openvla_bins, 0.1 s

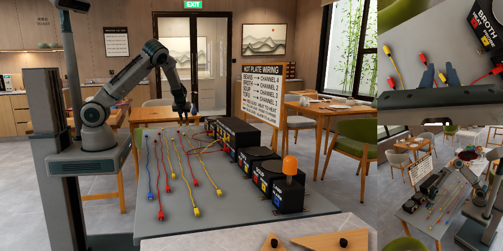R -29 -46 1557, 15 73 67, 97 2 -25, 24. Base. Camera 441, -3 -97 -24

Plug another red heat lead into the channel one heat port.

121 131 136 128 115 124 55 128 128 128
